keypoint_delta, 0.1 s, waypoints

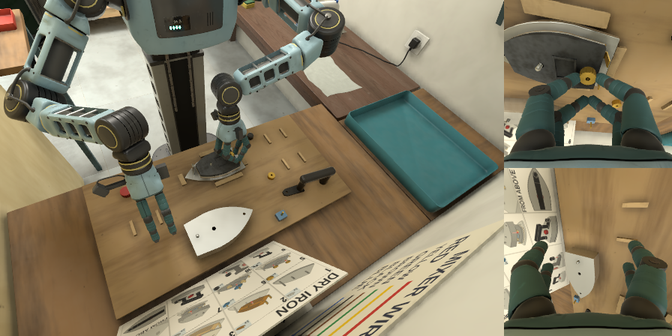R -151 573 224, 19 90 -39, -46 43 78, 112, tips 19 -64 131, 19 64 131, -19 64 131, -19 -64 131. L 24 637 454, 16 96 -24, 79 2 62, 18, tips 19 17 131, 19 -17 131, -19 -6 127, -19 7 128. Base. Camera 1507, 11 83 54, 99 -13 0

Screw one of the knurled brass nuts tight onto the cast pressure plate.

R500500500499502503502498495t500500500i500500500m500500500r500500500 L500500500507500506492499495t500505500i500495500m500495500r500505500 B500500500
